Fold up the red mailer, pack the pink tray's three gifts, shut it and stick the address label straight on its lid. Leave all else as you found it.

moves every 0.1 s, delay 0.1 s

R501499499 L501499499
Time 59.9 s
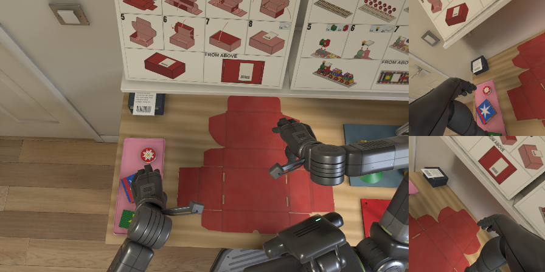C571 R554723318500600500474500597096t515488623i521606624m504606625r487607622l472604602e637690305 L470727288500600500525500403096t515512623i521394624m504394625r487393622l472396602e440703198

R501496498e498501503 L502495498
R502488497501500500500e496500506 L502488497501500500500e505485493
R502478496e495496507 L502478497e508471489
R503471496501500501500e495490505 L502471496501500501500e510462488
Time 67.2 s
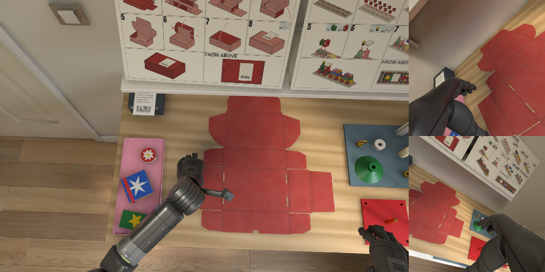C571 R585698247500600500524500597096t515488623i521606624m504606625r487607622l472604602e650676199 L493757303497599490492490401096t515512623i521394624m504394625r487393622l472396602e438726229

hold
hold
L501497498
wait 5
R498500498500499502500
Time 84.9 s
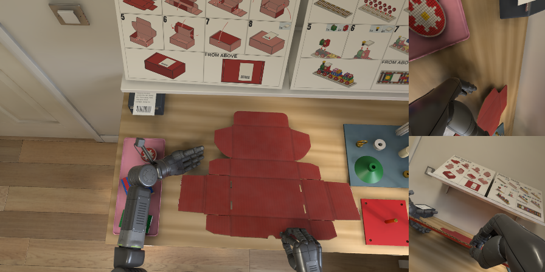C571 R555745261471573562503436577000t515535624i520547625m504550624r488552620l472549609e641756202 L495774333593497537507403475096t515512623i521396625m504394625r487393622l472396602e449750228

L544503515
L548501510
Rt504526488m500494497r500499500 L549499504500499500500
R500502497 L546498500
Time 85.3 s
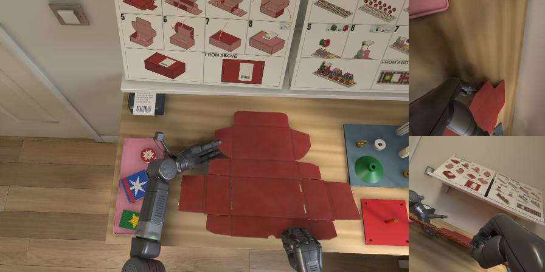C571 R555745262471573562503436577000t515535624i520547625m504550624r488552620l472549609e641756202 L514775338593497537507403475096t515512623i521396625m504394625r487393622l472396602e460751235

R500517489501500500500 L531498499
R500534481
R500546477502500500500e507528471 L502498499
R500548478503500500500e507526469
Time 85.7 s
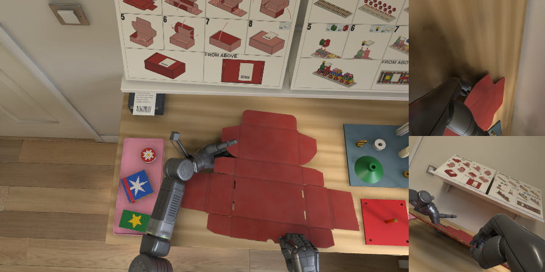C571 R555753257472572563503435576000t515535623i520548625m503550624r488551620l473549609e641761198 L522775338593497538507403475096t515512623i521396625m504394625r487393622l472396602e463752236

R500548482503500500500e507523470
R500546486502500500500e505520472
R500546490502500500500e504517475
R500544491502500500500e503514477 Li501497499
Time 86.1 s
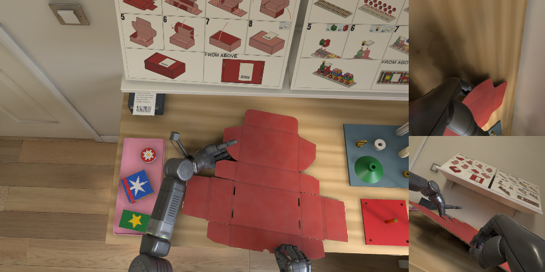C571 R554771251472569566503431573000t515534624i520548625m503550624r488551620l473549609e644770187 L521775338593497538507403475096t515512623i521396625m504394625r487393622l472396602e463752236

R500543493e501513479
R500541493501499500500t502522492i499487494m501496498r500499500e500511482
R501530495t501508498i500496498m501498499
R501516497t500501500i500501500m500499500r500501500l500501500 L501499499
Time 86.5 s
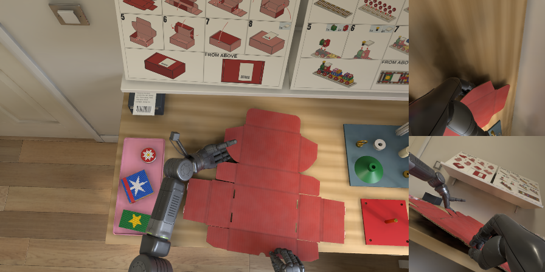C571 R554788249472567569503429570003t515531624i522547624m503552624r488551620l473549609e644776178 L521775338593497538507403475096t515512623i521393624m504394625r487393622l472396602e463752236

R501507500t500502499i498503501m500499500r500502500l500502500 Li500501500
R501504500t500503498i500504501m500500499r500502500l500503500
R501502500t500503498i499504500m500501499r500503500l500503500
R501501500t500499499i499510501m500505499r500505500l499505500
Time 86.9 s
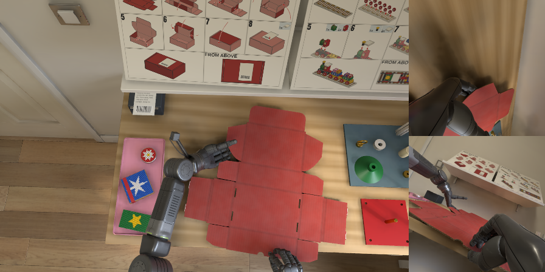C571 R554791248471567568502429571009t515528624i521549625m503554625r488554621l473551609e644777176 L522775338593497538507403475096t515512623i521397625m504394625r487393622l472396602e463752236

Rt500493500i500517502m500511500r500512500l500512500 Li500496499
R501500498i500514500m500514500r500512500l499512501
R500498490t500497501i501508500m500509501r500511501l500509501
R500497482t500502500m501505500r500503501l500508500
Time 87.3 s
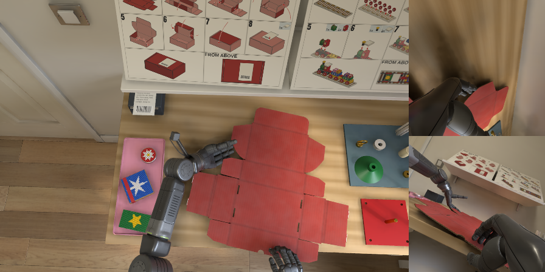C571 R554792248471568568502430571029t515522624i520565625m503568625r488567621l472564609e644777175 L522775338593497538507403475096t515512623i521395625m504394625r487393622l472395602e463752236

R499495477t500505500m501499500
R499492478t500506500i500496500m501498500r500498500l500495500e501502493
R500480488499502499500t500506500i500493499m500496500r500495500l500495500e498499504
R500469499498502497500t500505500m500496500l500495500e495496514
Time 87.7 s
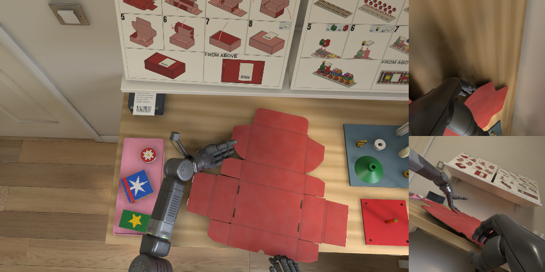C571 R554790240471568568503430571023t515528624i521564626m504567625r488567621l472565609e644778172 L522775338593497538507403475096t515512623i521395625m504394625r487393622l472395602e463752236

R500470506498502497500t500504500i500494500m500496501r500495500l501494500e494495517
R500477507498501497500t500504500m500496500r500495500
R501487506t500504500i500496500m500495500r500495500l500494500
R501491506t500504500i500494500m500495500r500495500l500494500
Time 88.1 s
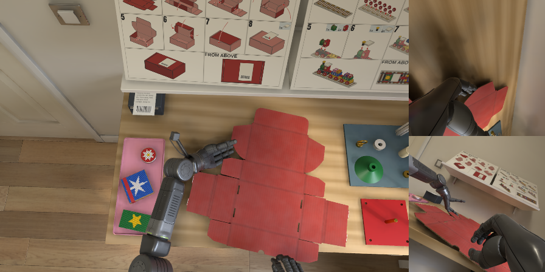C571 R554779243476571566502432573010t515534624i521557626m504561625r488559622l473557609e642776179 L522775338593497538507403475096t515512623i521395625m504394625r487393622l472395602e463752236

R501495504500500499500t500504500i500494500m500495500r500495500
Rt500504500m500495500r500495500
Rt500504500m500495500r500495500
Rt500504500m500495500r500496500
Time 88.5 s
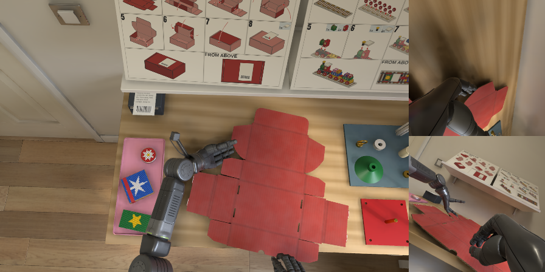C571 R554778244477571566501432573000t515538624i521551626m504555625r488553622l473553609e642776180 L522775338593497538507403475096t515512623i521395625m504394625r487393622l472395602e463752236

Rt500505500m500496500
Rt500505499i500497499m500499500
Rt501514495i499492497m500497498
R501499498t502517493i499490496m500496498 L500498498
Rt501507497i500495498m500499499
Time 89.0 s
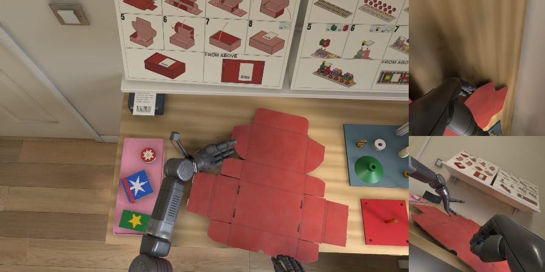C571 R554778244477571566501432573000t515543624i521551626m504551625r488551622l473553609e642776180 L522775338593497538507403475096t515512623i521395625m504394625r487393622l472395602e463752236

Rt501502499i500496498
R500499499t501501499i500497499
L501498499
hold
L500498499
L499498498 B500502497
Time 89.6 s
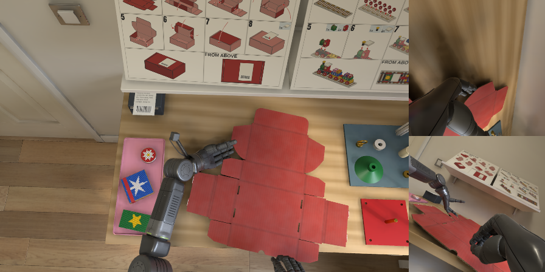C571 R554778244477571566501432573000t515542623i521551626m504551624r488551622l473553609e642776180 L521775338592497538507403475096t515512623i521395625m504394625r487393622l472395602e463752236

R501499498500499500500 L497498497500499500500 B500505494
R501499498500498500500m500500501 L495498495500498500500 B500508490
R502499498500497500500 L492499494500497500500 B499510488
R502499498500496500500 L491499493500496500500 B499512485
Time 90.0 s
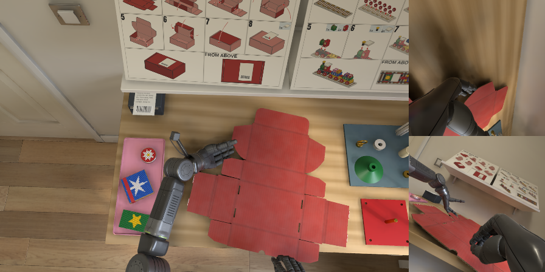C571 R554779244477571566501432573000t515542623i521551626m504551625r488551622l473553609e642776178 L522775338593497538507403475096t515512623i521395625m504394625r487393622l472395602e461753236

R502498497500496500500 L490499492500496500500 B499513483
R502498497500496500500 L489498492500496500500 B500515481
R503499497500496500500 L488499492500496500500 B500516481
R503500498500496500500 L488498492500496500500e482498491 B500516480
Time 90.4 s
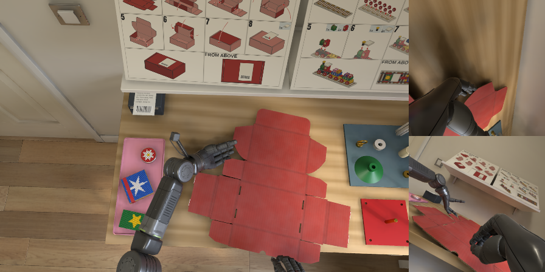C571 R554778244477571566501432574000t515542623i521551626m504551625r488551622l473553609e641773173 L521775338593497538507403475096t515512623i521395625m504394625r487393622l472395602e453754239

R503500498500496500500 L488499491500496500500 B499515480
R503498497501496501500i499496499 L490498490500496500500 B499515481
R503498496501496500500 L490498491501496500500 B499514483
R502499497500496500500 L491498493501496500500 B500512484
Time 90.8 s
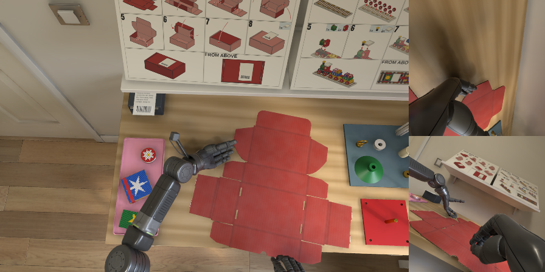C571 R554778244477571566501432573000t515542623i521551626m504551625r488551622l473553609e640772169 L521775338593497538507403475096t515512623i521395625m504394625r487393622l472395602e447753241

R502499498500497500500 L492499494500497500500 B500510486
R503499499500498500500i500498499 L495498495500498500500 B500509489
R501499498500498500500 L496498496 B500507493
R500499498 L497498497500499500500 B500504496
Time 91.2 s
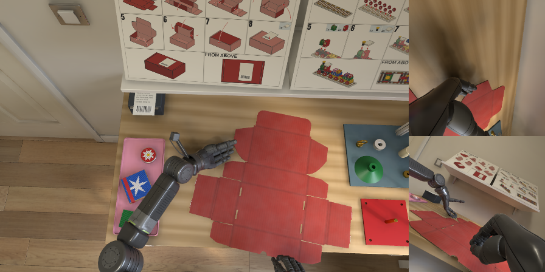C571 R554778244477571566501432573000t514541624i521550625m504551625r488551622l473553609e638770164 L521775338593497538507404475096t515512623i521395625m504394625r487393622l472395602e441753244

Rt501504499
Rt501504499
hold
hold
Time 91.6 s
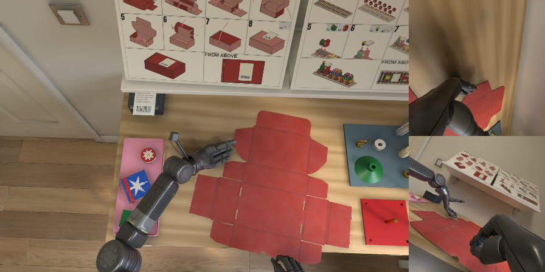C571 R554778244477571566501432574000t514540624i521549625m504551625r488551622l473553609e638770164 L521775338592497538507403475096t515512623i521395625m504394625r487393622l472395602e441753244

hold
R502502499502505502500t501503499i501503501m500501500r500501500l500501500 L491499506498504500500
R505506498503511503500t501496500i501511502m500507500r499507501l499507500 L483498513496508499500
R506510498503512504500t500486500i501517502m500513500r500514500l500511500 L477496518495511498500
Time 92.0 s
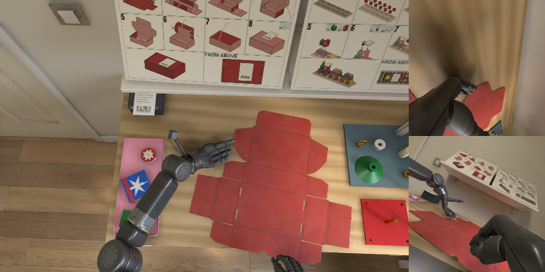C571 R555780244480570569507431572000t514540624i521551626m504552625r487553622l472555609e636773162 L518775341594498534506403477096t515512623i521395625m504394625r487393622l472395602e443752246

R505511500503510503500t500482500i501518500m500517500r500518500l499516500 L478497517496511498500
R503513501t500486500i500516499m500513500r501512499l500513500 L478497518496511499500
R501515500i500509498m500508500r500507500l500509500 L480497516496510499500
R501517500i499504499e499502497 L487497510497507499500
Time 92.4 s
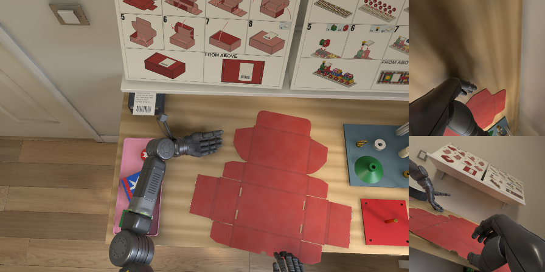C571 R556784245484568572515430569031t514523624i522569626m504569625r488569621l472570610e632777160 L510775346598497521501402482096t515512623i521395625m504394625r487393622l472395602e450749251

R502519500e499502497
R501516502t501501500i499499500e499501499 L499499499
R501513505
R503507514
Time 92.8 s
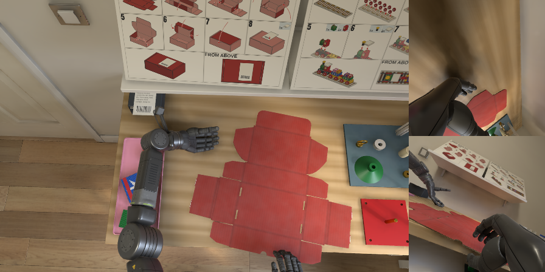C571 R556791245484567572515429569033t515523624i521571625m504570625r487570622l472572610e632777158 L508774348598496517499401484096t515512623i521395625m504394625r487393622l472395602e456745256

R505504521t500502500i500498500m500497500r500497500l500497500
R505500517t500504500i500495500m500495500r500495500l500495500
R503500508r500494500
R501499500t500503500i500495500m500495500r500494500l500494500
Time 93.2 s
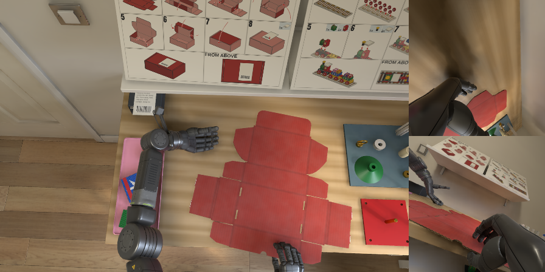C571 R557793252484568572515430570027t515526624i521567625m504567625r487567622l472569610e631777161 L508775348598497517499401484096t515512623i521395625m504394625r487393622l472395602e456745256

R500499497t500503500i500495500m500495500r500494500l500494500
Ri500495500m500495500r500494500l500494500
R500499497t500498500i500495500m500495500r500499500l500494500
R500498499i500495500m500495500l500494500
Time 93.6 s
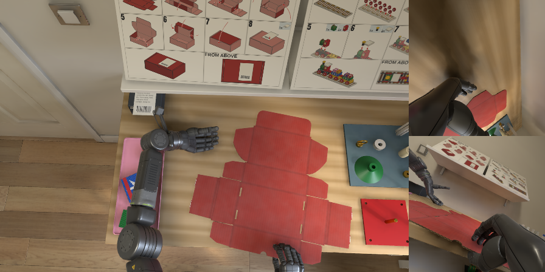C571 R557792252484567572515429569019t515527624i521560625m504561625r487562623l472561610e631777161 L508774348598497517499401484096t515512623i521395625m504394625r487393622l472395602e456745256

R501498500i500495500m500499500l500494500
R501496502i500494500m500500499l500494499
R501495503i500494500
R501492503t500501500m500499500r500499500e501497507
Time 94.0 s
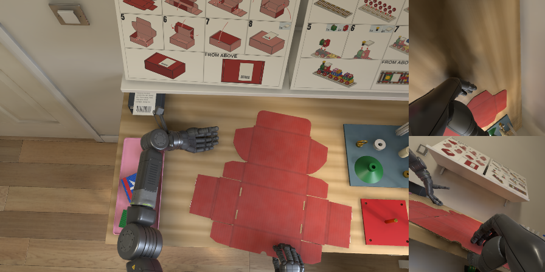C571 R558792252484568572515430569018t515525624i521555626m504560625r487562622l472554609e631777161 L508774348598497517499401484096t515512623i521395625m504394625r487393622l472395602e456745256

R501488502t501512497i500495497m500496499r500497499e502496508
R499475502t502524494i499491495m500493498r500496499e502493512
R497460502499500501500t503531489i499487493m501492497r501495498e501490518
R495450502497500501500t503524491m501493496e500488524
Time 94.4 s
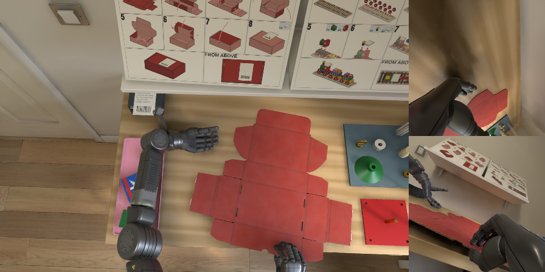C571 R558785254484567572515429569005t515534622i520551624m504557625r487559621l472553609e632775164 L508774348598497517500401484096t515512623i521395625m504394625r487393622l472395602e456745256

R495448502496500501500t502520492i499483492m501490496l500498500e498487528
R495449503497500500500i499482492e496486531
R495449505497500500500t502520492l501497500e494484534
R495449507497500500500t503522491i499482492m500492497l501497500e492481536
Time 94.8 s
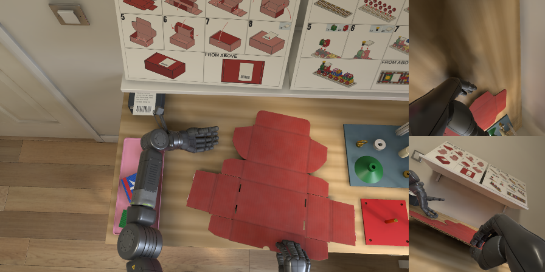C571 R555764255483570569516433572000t515536622i520550624m505553623r488556620l472551609e631769177 L508774348598497517499401484096t515512623i521395625m504394625r487393622l472395602e456745256

R495449509497500501500e490478537
R495450511t503524490i499481491m500494498e489476536
R496453512498500501500e489476534
R497468509e492483523
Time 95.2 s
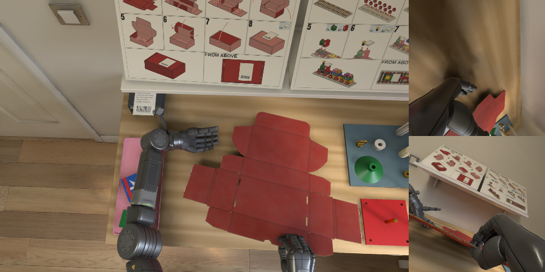C571 R553747259483572567516435574000t516536622i521549625m505551624r488556620l473549609e628763187 L508774348598497517499401484096t515512623i521395625m504394625r487393622l472395602e456745256

R499486503499500500500
hold
hold
hold
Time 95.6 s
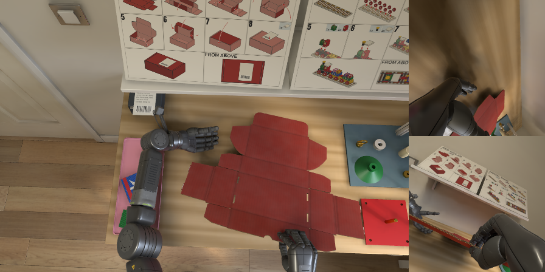C571 R553742261483573566516436575000t516536623i522549625m505551624r488556620l473549609e626758193 L508774348598497517499401484096t515512623i521395625m504394625r487393622l472395602e456745256

L516501493497502499500
L531504487495504499500
L540504485495504499500
L536501489
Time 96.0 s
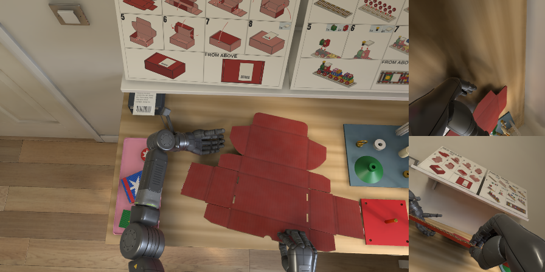C571 R553742261483573566516436575000t516536623i522549625m505551624r488556620l473549609e626758193 L515776345599496514498401488096t515512623i521395625m504394626r487393622l472395602e457746256

L533500492499502500500
R500502498i497481491m500495498l501499499 L530500495m499499500
R499518491501500500500 L521499497
R498537484502500500500e504523476 L510499498501500500500m499498499
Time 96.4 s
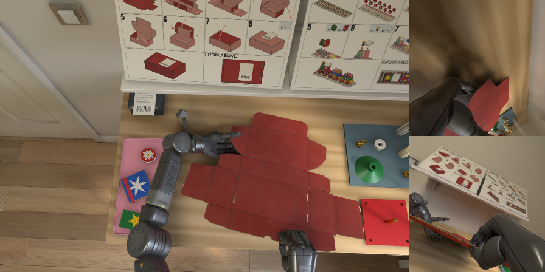C571 R553743260483573566516436575000t516536623i521549625m505551624r488556620l473549609e626759193 L527776343599496512498401490096t515512623i521395625m504395626r487393622l472395602e461748256

R497550479502500500500e505528467
R497552480502500500500l499501501e504527465
R497552483502500499500e503524466
R497550487502500499500e502520469 Lm500497499
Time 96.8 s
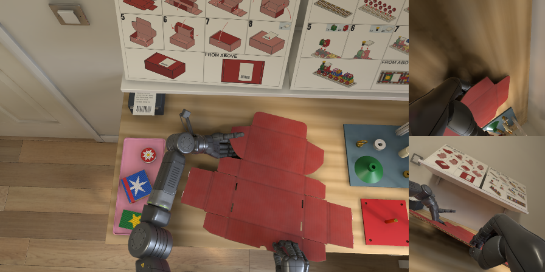C571 R551761254483571569516433573000t516535623i521548625m505551624r488556620l473549609e628768182 L529776343599497512498401489096t515512623i521395624m504395625r487393622l472395602e462749256

R498548490503500499500e501516472
R498547491e500514475
R499546492502499499500e499512477
R499543493t502520493i498486494m500497499l500499500e498510481 Lm499497499
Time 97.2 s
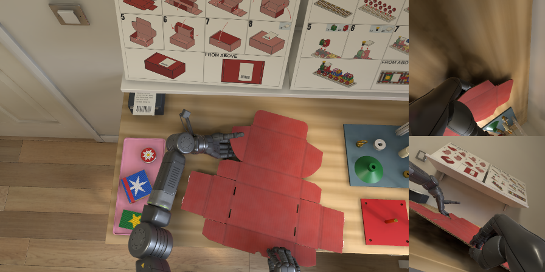C571 R550780250484568572516430570000t515535623i521548625m505551624r488556620l473550609e628775170 L529776343599496512498401489096t515512623i521395624m504395625r487393622l472395602e462749256

R500531495500500500500t501507498i499495498m500499499e498507488
R500516497t500500499i500501500m500499500r500501500l500501500 Lm499496499
R501507499499500500500t500501499i498502500m500499499r500502500l500502500
R501505500t500503499i500504501m500500499r500503500l500503500 Li499499499
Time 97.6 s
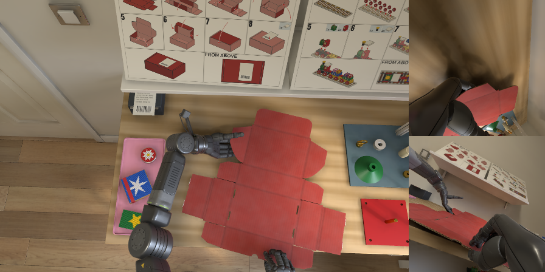C571 R550790249485566573515428568008t515528624i521548625m504554624r488556620l473550609e627779165 L529776343599496512498401489096t515512623i521394624m504394625r487393622l472395602e462749256

Rt501504499m500501500r500503500l500504500
R501502500t501501499i500511501m500506501r500506501l499507500
Rt501497499i501521499m500513501r500510501l499512500 Li500497499
R500500498t500496499i500522497m500514501 Li500496498m500496499
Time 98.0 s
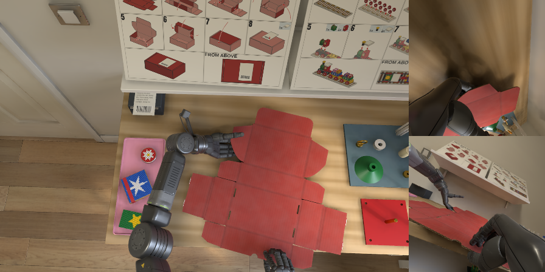C571 R550792249485567573515429569017t515527624i521557626m504560625r488563621l472558609e627779164 L529776343599496512498401489096t515512623i520397625m504394625r487393622l472395602e463749256

R499497491t500496500i500512499r499504501l500508500 Li501495498
R497496483t500500501i499502501m500502501r499500501l500507500
R495495478t500503501i500497502m500498500
R495492479t500504501i500501501r500498500l500496500
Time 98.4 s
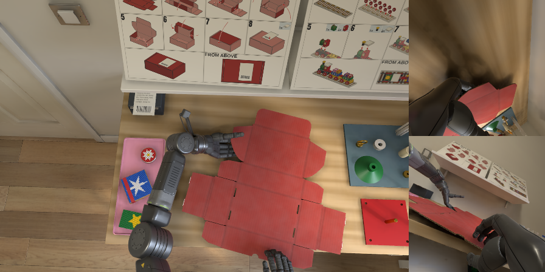C571 R549791245484567572515429569030t515523624i521569625m504569625r487567622l472567609e627779163 L529776343599496512498401489096t515512623i521395625m504394625r487393622l472395602e462749256

R495480488499502499500t500506500i500497500m500495500r500494500l500495500e495502504 Li500496498m500496499
R497469499497504498500t500506500i500495500m500495500l500495500e490500517
R498469507497504498500t500506500m500495500r500495500l500495500e490499521
R500478508497502498500t499505500i500495500m500495500r500494500l500495500
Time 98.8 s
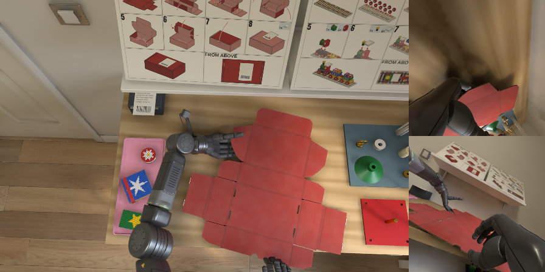C571 R548784242488569571516431570019t516530625i521565625m504563625r487562622l472563609e625781163 L529776343599496512498401489096t515512623i521395624m504394625r487393622l472395602e462749256

R502487507499501498500t499505500i500495500m500495500r500494500l500495500 Li500495498
R502491506t500505500i500495500m500495500r500494500l500495500
R501495503500500499500t500505500i500495500m500495500r500494500l500495500
Rt500505500i500494500m500495500r500495500l500496500
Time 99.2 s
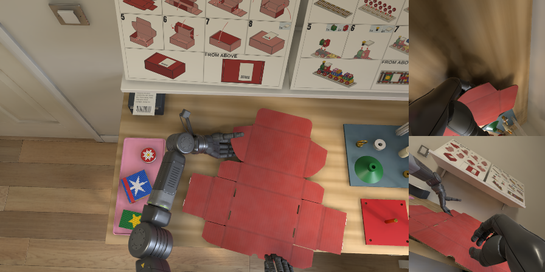C571 R548779244490571570515431571007t515536625i521559626m504558625r487555622l472556609e623780168 L529776343599496512498401489096t515512623i521393624m504394625r487393622l472395602e462749256

R501499499t500505500i500494500m500495500 Li501498499
Rt500505500i500494500m500495500
Rt500505498i500497499m500498499 Li501499499
R501499510t501516494i499491496m500496498
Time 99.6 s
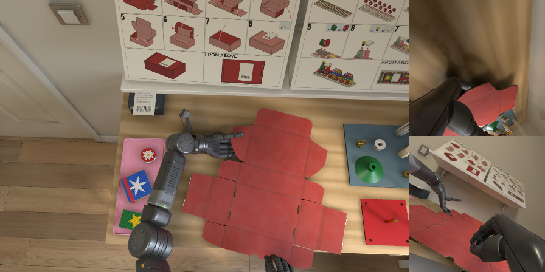C571 R548779245490571570515432571000t515541625i521553626m504552626r487551622l472553609e623780169 L529776343599496512498401489096t515512623i521394624m504394625r487393622l472395602e462749256

R503500528500501498500t503526488i499485493m500493496e498493517
R504500543500501497500t502518493i499489496m500495498e496489525
R504501549500501496500t501508497i498494498m500498499e494488528 Li500496498
R500503549500500496500t501500500i497498499m500499500e490490527
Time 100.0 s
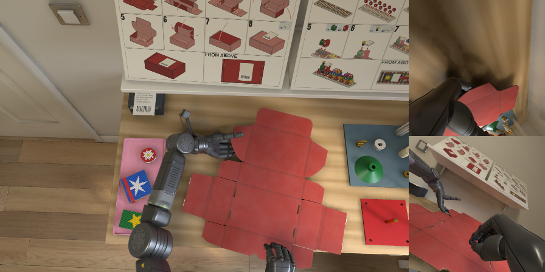C571 R549779256493571570514431571000t514546623i523552626m504551625r487551622l472553609e622777174 L529776343599496512498401489096t515512623i522395625m504394625r487393622l472395602e462749256

R495506548500501496500t501500500i499498499m500499500e484492527 Li500495498
R489513538e480497521 Li500494497
R485523524e479503511
R486529509501500499500e483508501
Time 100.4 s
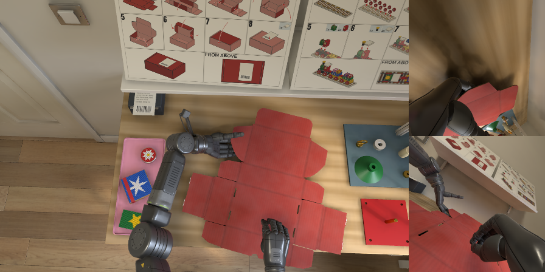C571 R546785274497572570512431571000t514544624i522553626m504551625r487551622l472553609e615775185 L529776343599496512498401489096t515512623i521393624m504394625r487393622l472395602e462749256

R492526502
R497517499 L505499496503499500500
R500510499t501506498i500495499m500498499 L514498492507497501500i500495497e486510491
Rt502515493i499488496m501494497 L520494486511497498500e481515486
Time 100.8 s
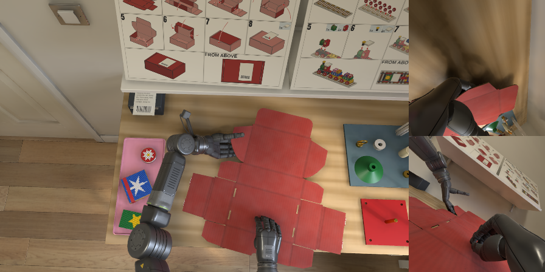C571 R544791275497570571511430570000t514548622i522555626m504552626r487551622l472553609e612777183 L530776342599497514499401485096t515512623i522392623m504393625r487393622l472395602e460750255

Rt504523487i498482492m501491495 L518489482512498492500i499496498
Rt503518490i498485493m501491496r500496500l500496500 L511486483511503489500
Rt502512494i496490496m500493497 L503488488511509489500m500501500
Rt501502500i496499500m500494498r501497499 L499490491512513491500t500496502i500502501m500508501
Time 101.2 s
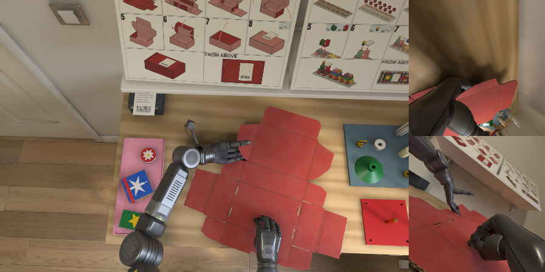C571 R544791275498570571511430570000t515554619i525546623m504553626r487551623l472551609e612777183 L534772337598486512490404472096t515512623i521391623m504390624r488392621l472395602e455755250

Rt501497502i497501500m500496498r501496498 L498490491513515492500i500503501
Rt502496502 L497488490514515493500t500495501m500502501
Rr501497498 L496486488515514494500t500494501
Rm501496499 L495486486516514495500t500490500
